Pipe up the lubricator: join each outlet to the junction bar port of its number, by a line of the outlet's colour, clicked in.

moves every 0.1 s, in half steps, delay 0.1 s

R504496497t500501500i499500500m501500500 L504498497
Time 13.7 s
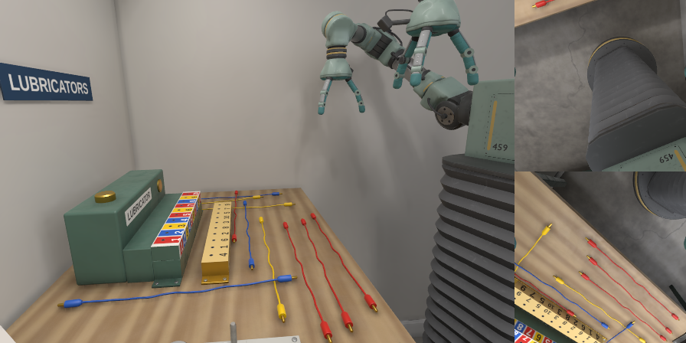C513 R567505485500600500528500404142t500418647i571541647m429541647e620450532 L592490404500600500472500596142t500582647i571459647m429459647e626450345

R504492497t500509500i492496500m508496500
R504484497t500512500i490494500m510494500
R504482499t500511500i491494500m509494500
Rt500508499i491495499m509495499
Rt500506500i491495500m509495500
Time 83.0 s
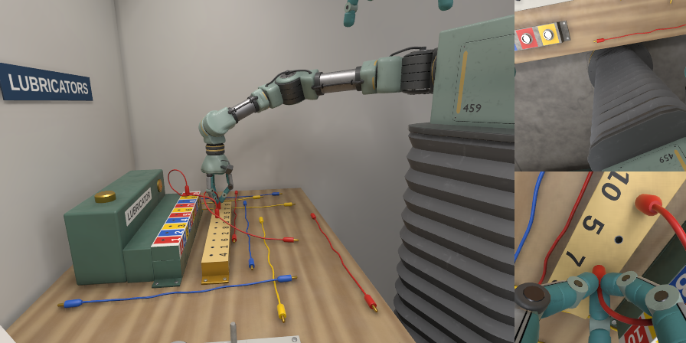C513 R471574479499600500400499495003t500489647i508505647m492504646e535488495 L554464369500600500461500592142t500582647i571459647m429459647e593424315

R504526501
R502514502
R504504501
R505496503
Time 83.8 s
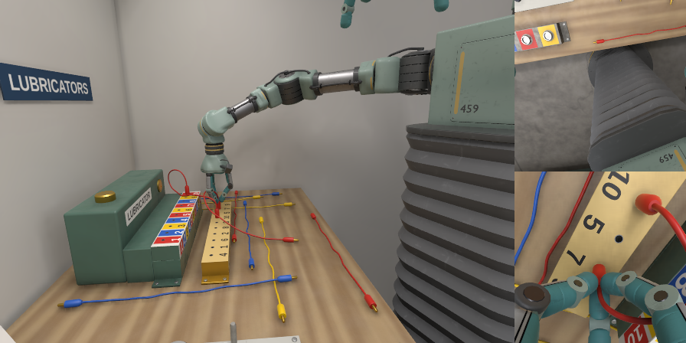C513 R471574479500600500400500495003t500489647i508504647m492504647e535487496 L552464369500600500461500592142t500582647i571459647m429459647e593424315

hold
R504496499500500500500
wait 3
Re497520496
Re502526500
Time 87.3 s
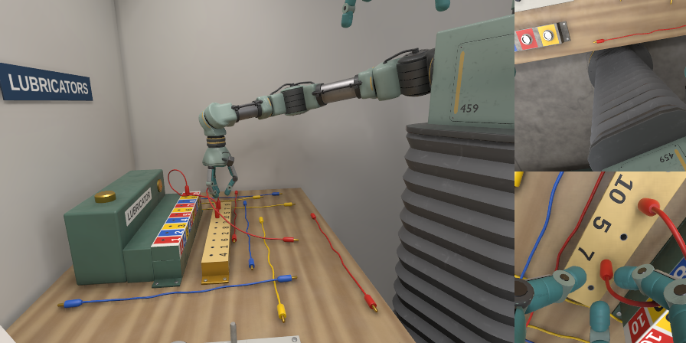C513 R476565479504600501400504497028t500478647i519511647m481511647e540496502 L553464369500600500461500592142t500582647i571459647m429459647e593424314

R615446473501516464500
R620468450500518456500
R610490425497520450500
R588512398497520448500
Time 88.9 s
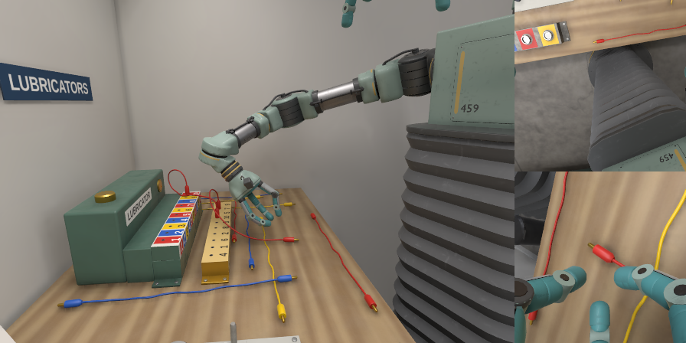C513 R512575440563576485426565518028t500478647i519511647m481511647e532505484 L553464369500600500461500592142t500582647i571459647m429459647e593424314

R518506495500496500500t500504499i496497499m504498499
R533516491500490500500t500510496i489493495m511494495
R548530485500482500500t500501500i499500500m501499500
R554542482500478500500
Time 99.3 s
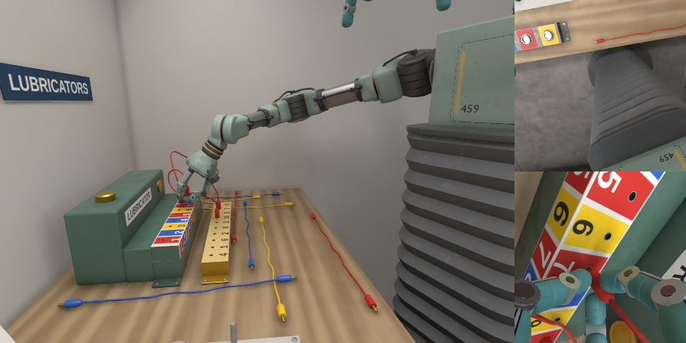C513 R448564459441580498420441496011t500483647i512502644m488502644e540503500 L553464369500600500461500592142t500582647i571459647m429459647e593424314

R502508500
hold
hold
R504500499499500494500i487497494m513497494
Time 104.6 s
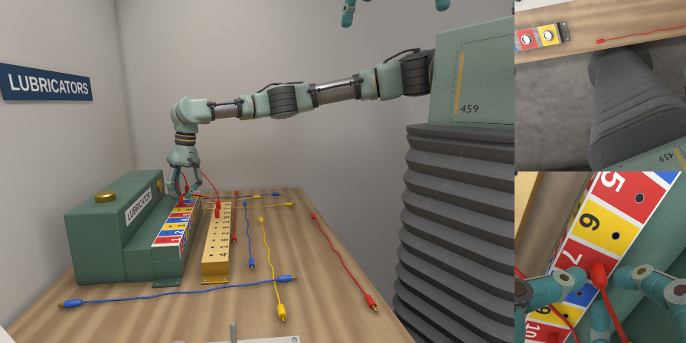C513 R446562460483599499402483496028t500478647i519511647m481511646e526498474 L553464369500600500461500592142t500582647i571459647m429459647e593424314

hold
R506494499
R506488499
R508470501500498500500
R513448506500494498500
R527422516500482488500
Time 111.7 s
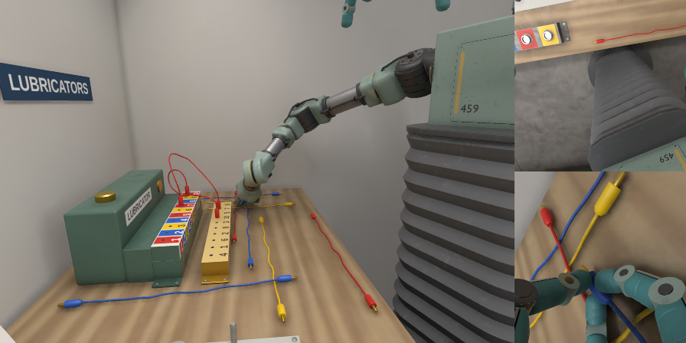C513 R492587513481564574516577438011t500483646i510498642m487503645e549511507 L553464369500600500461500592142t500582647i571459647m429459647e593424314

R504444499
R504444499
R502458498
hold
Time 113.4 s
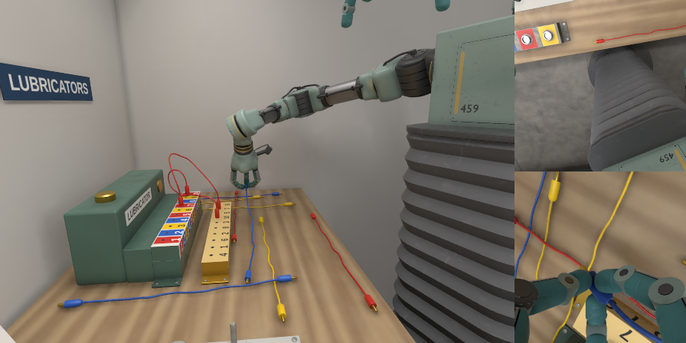C513 R495566488503592538490538408011t500483646i511498642m487503645e547499509 L553464369500600500461500592142t500582647i571459647m429459647e593424314

R515488423461550510500
R517490419465554511500
R516492417467556513500
R516494415472556514500
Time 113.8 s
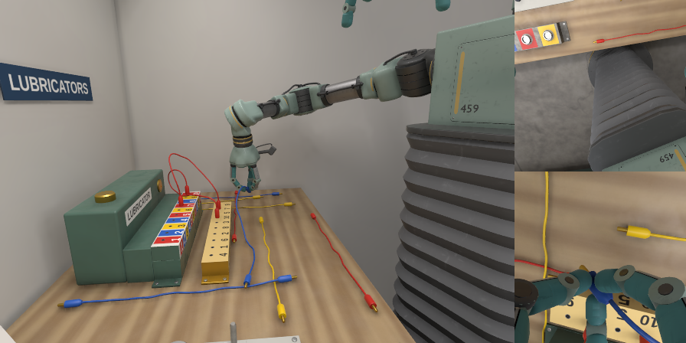C513 R497565474505599515461516410011t500483646i511498642m487503645e548498510 L553464369500600500461500592142t500582647i571459647m429459647e593424314

R516494415474558516500
R516494413476558518500
R514494413479558519500
R507494412479556521500
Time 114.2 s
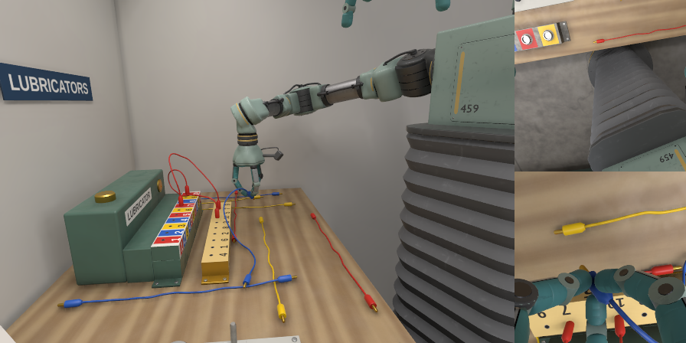C513 R498565461499600501435500424011t500483646i511498642m487503645e548498510 L553464369500600500461500592142t500582647i571459647m429459647e593424314

R502494413477554525500
R492496416478552531500
R485498421479550535500
R470498430482548541500
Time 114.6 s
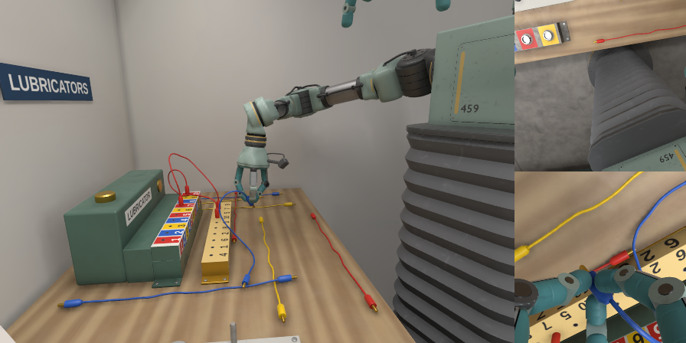C513 R497565446484598492416482450011t500483646i511498642m487503645e547500509 L553464369500600500461500592142t500582647i571459647m429459647e593424314

R459498439482546543500
R447498455484540545500e486530472
R443500466486536544500
R442502476490530542500
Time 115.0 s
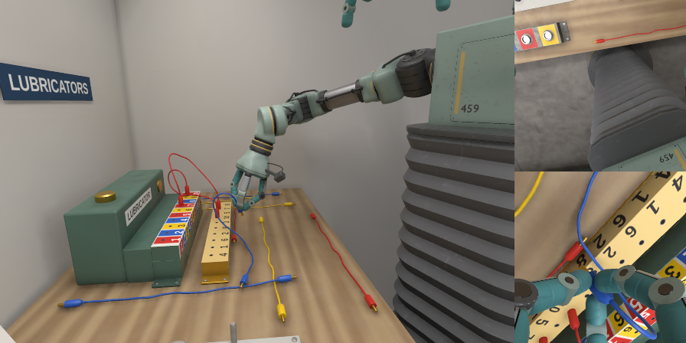C513 R490565436458590491413457476011t500483646i511498642m487503645e545505505 L553464369500600500461500592142t500582647i571459647m429459647e593424314

R447506481494526539500
R453510485495520533500
R460516488498516527500
R475520492498510516500
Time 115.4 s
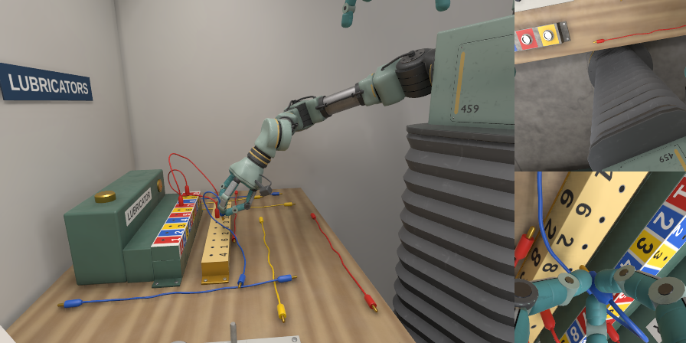C513 R479566433437578496423437492011t500483646i511498642m487503645e543511500 L553464369500600500461500592142t500582647i571459647m429459647e593424314

R485522494
hold
R502506498
hold
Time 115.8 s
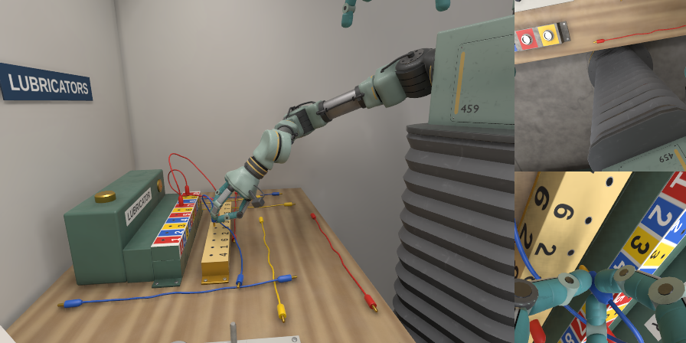C513 R475569432432573498427432496011t500483646i511498642m487503645e543515497 L553464369500600500461500592142t500582647i571459647m429459647e593424314

hold
hold
hold
hold
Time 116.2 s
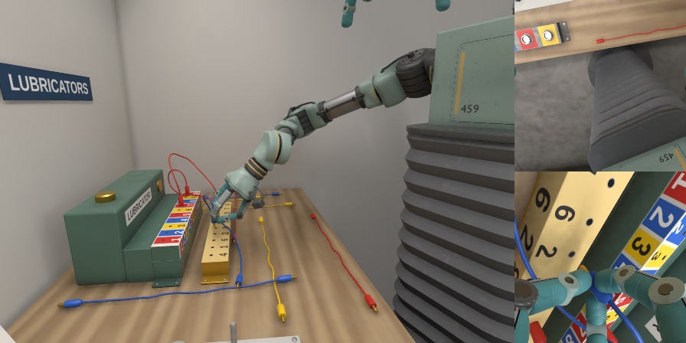C513 R475570432432573498427432496011t500483646i511498642m487503645e543516497 L553464369500600500461500592142t500582647i571459647m429459647e593424314

R508508497498500500500
R511518494
R510522497
R502518500498500500500
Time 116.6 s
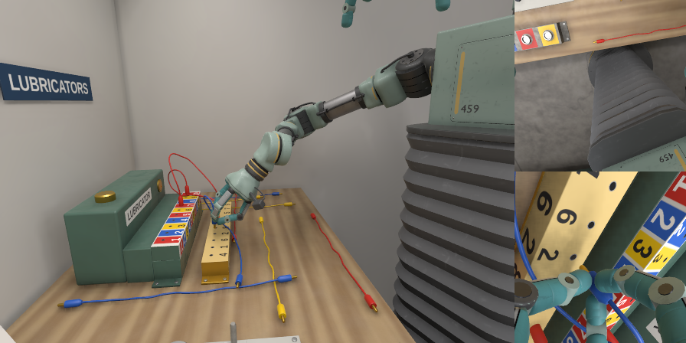C513 R476572431432573497427432496011t500483646i511498642m487503645e543517496 L553464369500600500461500592142t500582647i571459647m429459647e593424314

R496510503
R496508503
R500504502
R502504500
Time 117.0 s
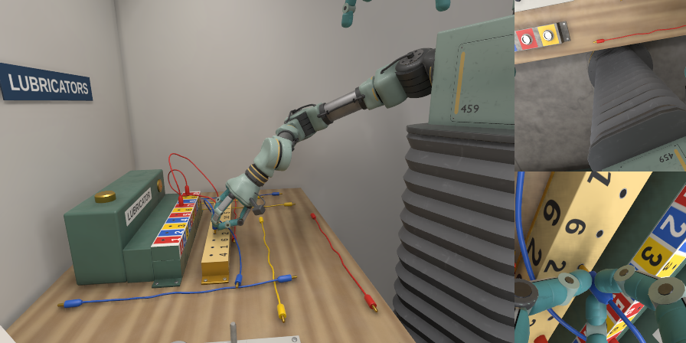C513 R475574431432573497427432497011t500483646i511498642m487503645e543518496 L553464369500600500461500592142t500582647i571459647m429459647e593424314

R504502499
hold
hold
hold
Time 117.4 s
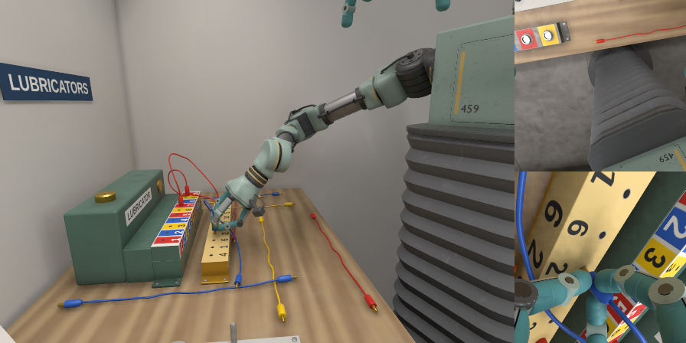C513 R475575432432573497427432497011t500483646i511498642m488503645e544518496 L553464369500600500461500592142t500582647i571459647m429459647e593424314

R502500500501500494500
R502504500503500490500
R502506498501500490500
R504510497501500494500
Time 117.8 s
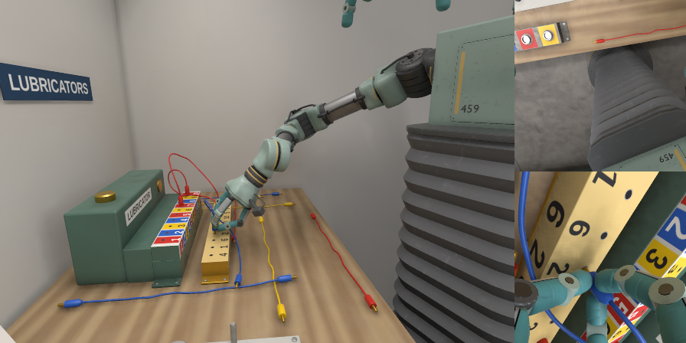C513 R475575432434575497425434496011t500483645i511498642m488503645e543518496 L553464369500600500461500592142t500582647i571459647m429459647e593424314

R504510499t500498502
R504510499t500498503
Rt500498503
R504506499t500500501
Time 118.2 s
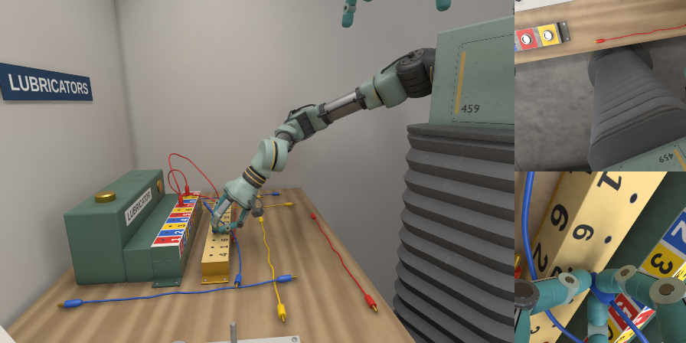C513 R475577432435576497424435496012t500482648i511499642m488504645e543518495 L553464369500600500461500592142t500582647i571459647m429459647e593424315

Rt500501498
R504504499t500502496m517493489
hold
R504504499500500498500t500500501i488500494m513494492
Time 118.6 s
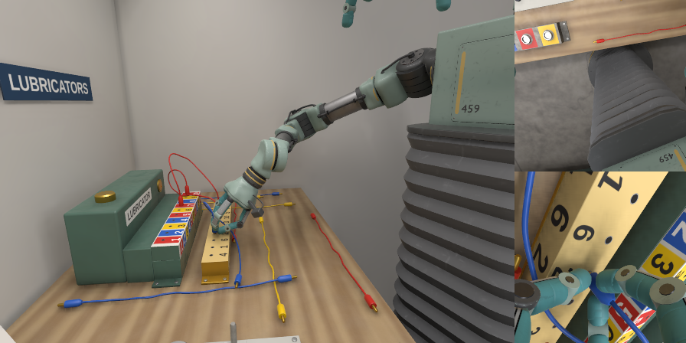C513 R475577432435576497424435496011t500483646i511499642m488505645e543518495 L553464369500600500461500592142t500582647i571459647m429459647e593424315

R502500500501500494500t500499502i496500498m505498498
R502496500502500486500t500498501i501500500m500500501
R500494500503500475500t500497500i502501500m498501500
R498492498503500465500t500497500
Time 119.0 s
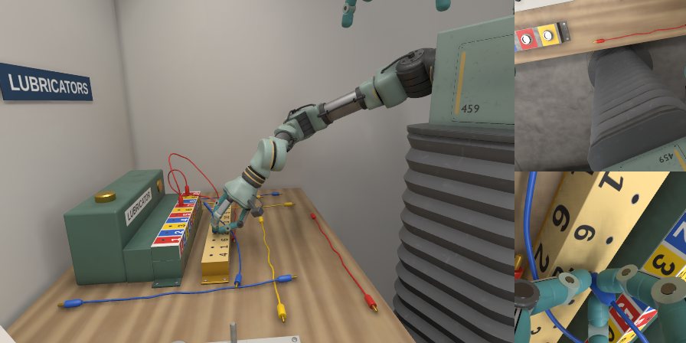C513 R475577432438578497422438496013t500483647i512499642m487505645e542517495 L553464369500600500461500592142t500582647i571459647m429459647e593424315

R495488497504500455500i501501500
R493486497504500447500
R494482499504500443500
R494480499504500441500
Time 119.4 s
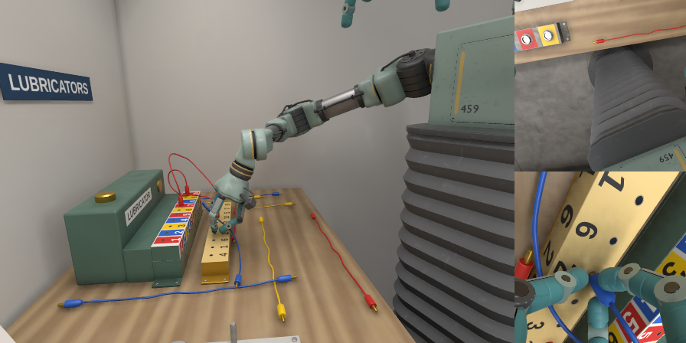C513 R475576432458591499409458495017t500480647i514500642m485506645e538513491 L553464369500600500461500592142t500582647i571459647m429459647e593424314

R492476499504500441500
R492474497504500443500
R495478497502500459500
Ri501504502m499502501
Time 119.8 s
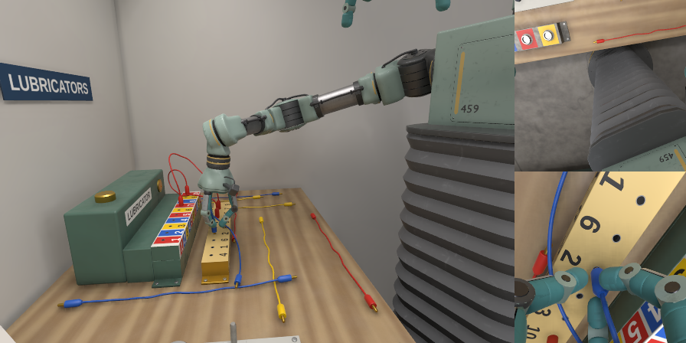C513 R474574432491600500401491495017t500480647i514500642m485506645e531508480 L553464369500600500461500592142t500582647i571459647m429459647e593424314

Ri502506503m498503501
Ri503507503
Ri502506502m498502501
Ri502504501
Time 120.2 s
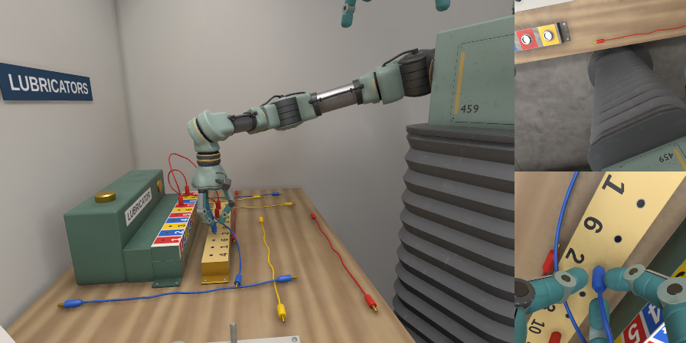C513 R474572432500600500400500495020t500480647i515505645m484508645e529507476 L553464369500600500461500592142t500582647i571459647m429459647e593424314

Rm499501501
R502498500t500505500i497499501m503499501
R500498502i497499501
Rt500505500i496498500m504498500
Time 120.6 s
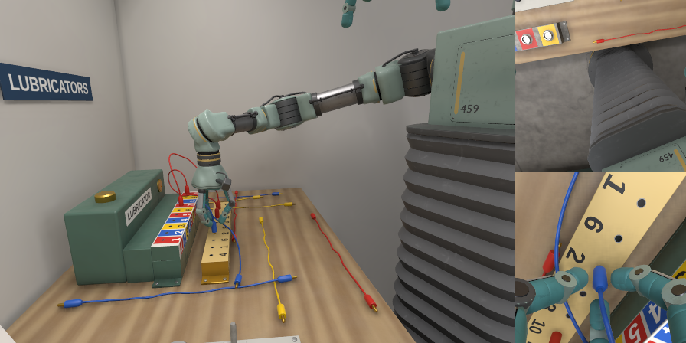C513 R474572432500600500400500495022t500481647i517509646m483509647e529507476 L553464369500600500461500592142t500582647i571459647m429459647e593424314

Rt500505500i495498500m505497500
Rt500505500i495498500m505497500
Rt500505500i496498500m505497500
Rt500501500i495497500m505497500
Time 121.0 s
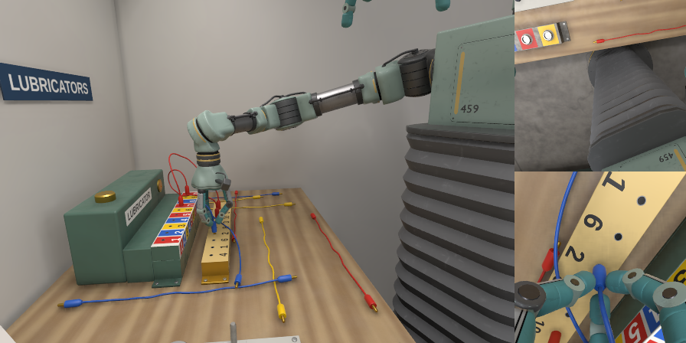C513 R473573432500600500400500495010t500487647i511507647m489506647e529507476 L553464369500600500461500592142t500582647i571459647m429459647e593424314

Ri500499500m505497500
R504498499t500508496i492495495m509495495
R508500497i491495495
R508506497t500508497
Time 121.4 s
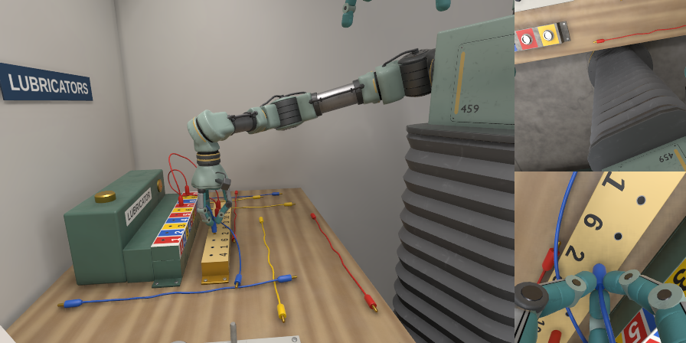C513 R473572432500600500400500495006t500488647i510505647m492504648e529507476 L553464369500600500461500592142t500582647i571459647m429459647e593424314

R508512497
R506518499
R506526499
R504530501
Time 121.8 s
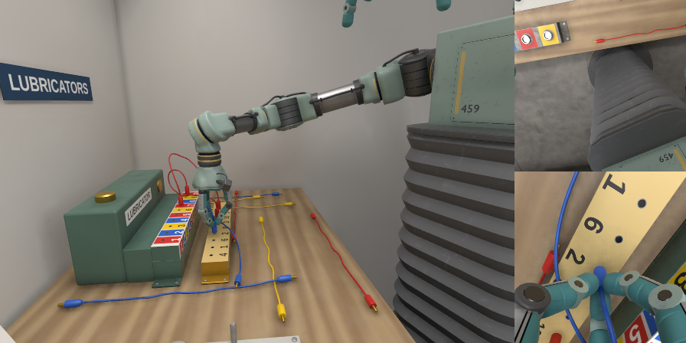C513 R474573432500600500400500495004t500490647i509506647m492505647e529508476 L553464369500600500461500592142t500582647i571459647m429459647e593424315

R504534501
R504528499
R504528499
R504522499
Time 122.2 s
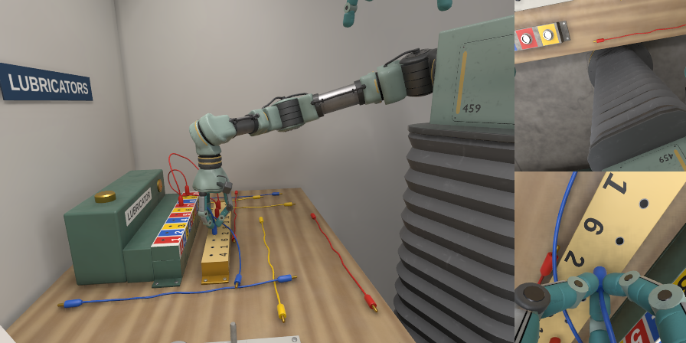C513 R474574432499600499400499495004t500490647i509506646m492505646e529508475 L554464369500600500461500592142t500582647i571459647m429459647e593424315

R504510499
R504500499
R504494499
R504492499
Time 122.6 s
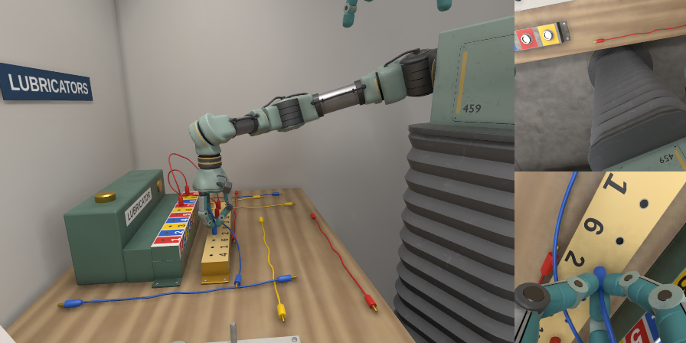C513 R474574432500600500400500495005t500489647i509506647m491505647e529508475 L553464369500600500461500592142t500582647i571459647m429459647e593424315

R506492499
hold
hold
R504494499
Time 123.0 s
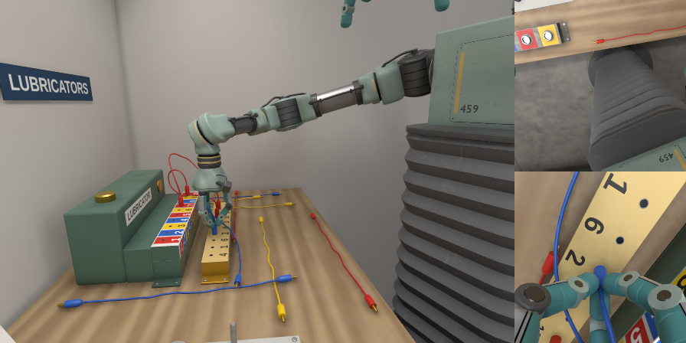C513 R474574432500600500400500495004t500490647i509506647m492504647e529508476 L553464369500600500461500592142t500582647i571459647m429459647e593424314

hold
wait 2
R504494499
hold
hold
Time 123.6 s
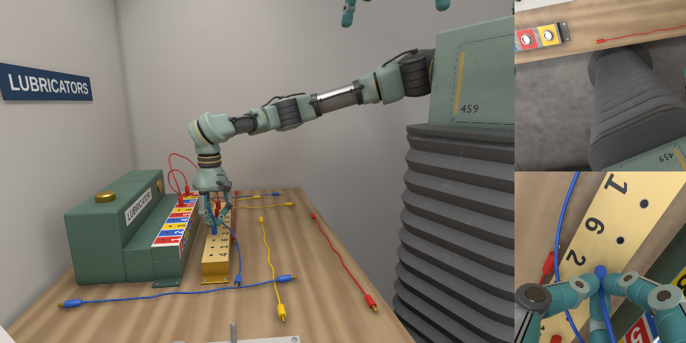C513 R474574432500600500400500495003t500490647i509506647m492504646e529508476 L553464369500600500461500592142t500582647i571459647m429459647e593424314

Ri493495496
Rt500501498i497497497m503499497
Rt500493499i505502499m495503499
Rt500488500i510505500m489506500
Rt500489501i511505501m488507502
Ri507504501m492505502
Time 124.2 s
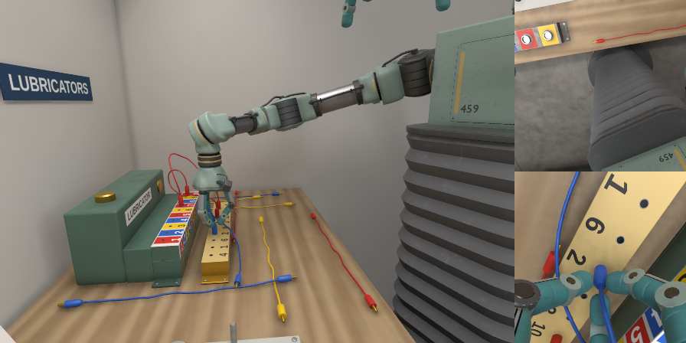C513 R474573432500600500400500495018t500482646i514509646m486508646e529507476 L553464369500600500461500592142t500582647i571459647m429459647e593424314

hold
Rm499501500
hold
R504494499
R504490499
R508472501500498500500
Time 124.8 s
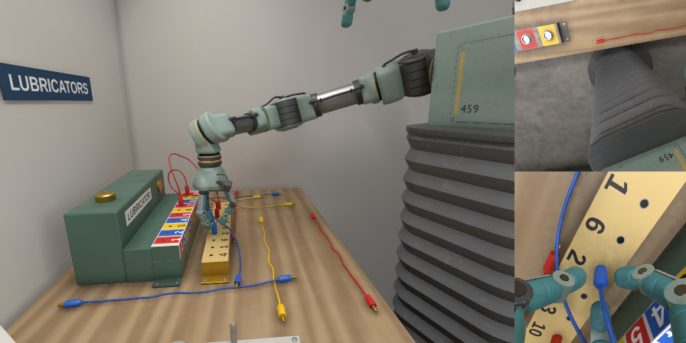C513 R474573432500600500400500495028t500478647i519511647m481511647e529507476 L553464369500600500461500592142t500582647i571459647m429459647e593424314

R518452499500494500500
R540436496502480498500
R566432493501464496500
R585440490503448492500
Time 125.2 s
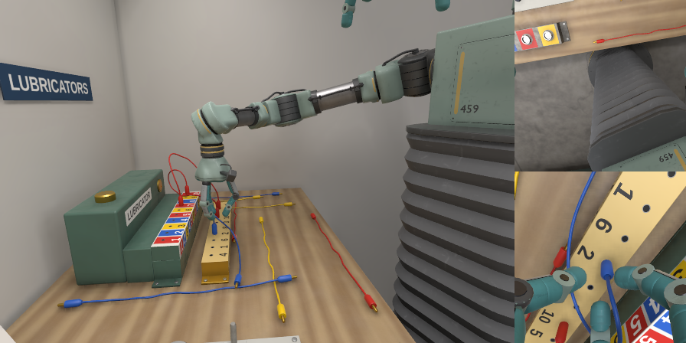C513 R477566432501600500401501489028t500478647i519511647m481511647e529504479 L553464369500600500461500592142t500582647i571459647m429459647e593424314

R595452484503440492500
R589466471503436492500
R578476452503436493500
R555490433503434493500
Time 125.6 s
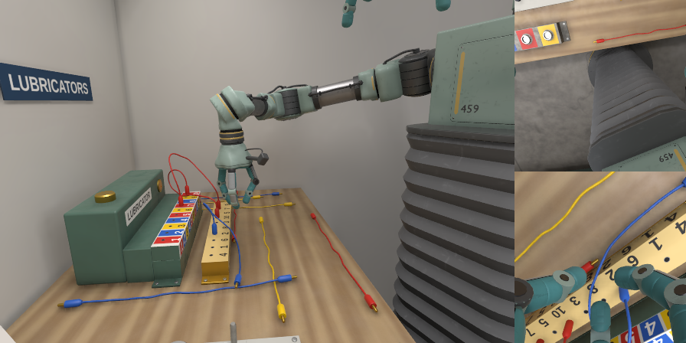C513 R493558427505600503412505452028t500478647i519511647m481511647e530500484 L553464369500600500461500592142t500582647i571459647m429459647e593424314

R535498420505434493500
R514506413505434493500
R501508411507436493500
R493512410509436495500
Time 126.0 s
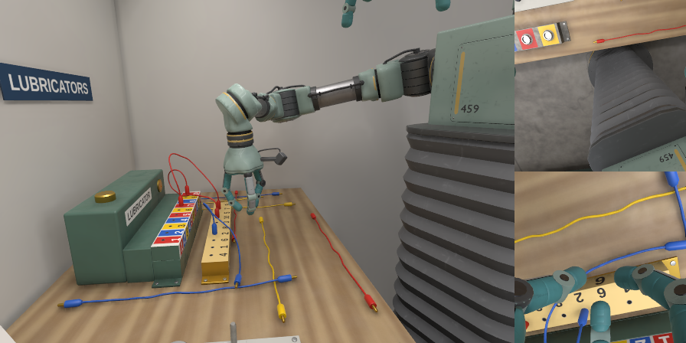C513 R497559413507599508437510423028t500478647i519511647m481511647e526502471 L553464369500600500461500592142t500582647i571459647m429459647e593424314

R489516409511436494500
R487520407512436496500
R484522405514438496500
R485526407514444498500
